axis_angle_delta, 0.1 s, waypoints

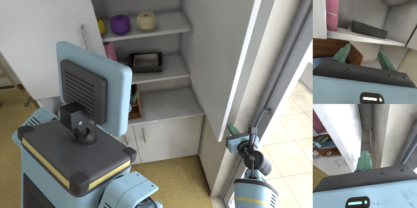R 568 -378 403, 67 70 -24, 73 -67 9, 0. L 565 235 308, 95 26 15, 27 -96 1, 82. Camera -33 -489 1108, 54 46 -70, 60 -79 -6

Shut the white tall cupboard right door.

right position: 1.5 1.4 -0.5; rotation: 0.36 0.64 -0.68 0.2; gripper: 0.0
left position: -1.4 -0.4 -3.6; rotation: 0.08 -0.27 -0.96 9.8; gripper: 11.0
